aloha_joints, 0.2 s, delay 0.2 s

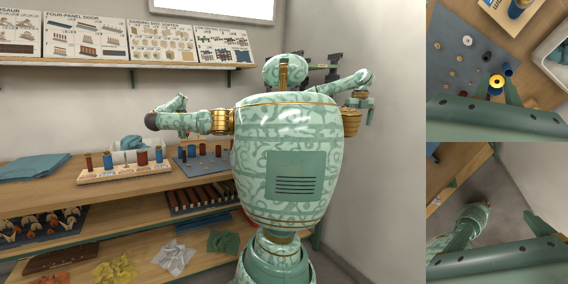R joints 111 -20 63 124 10 140 15, 319 -419 267, 0 0 -100, 0 -100 0, 110. L joints 85 80 -60 99 -139 131 111, 447 485 162, 0 0 -100, 64 77 0, 30. Torso joints 249. Base. Camera -737 209 445, 96 7 -26, 7 -100 -1
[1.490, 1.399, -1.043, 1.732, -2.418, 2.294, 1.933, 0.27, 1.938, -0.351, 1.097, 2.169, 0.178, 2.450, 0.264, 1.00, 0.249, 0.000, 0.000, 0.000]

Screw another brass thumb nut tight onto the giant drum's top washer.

[1.383, 1.631, -1.000, 1.624, -2.314, 2.185, 2.455, 0.18, 1.937, -0.351, 1.097, 2.169, 0.179, 2.450, 0.264, 1.00, 0.249, 0.000, 0.000, 0.000]
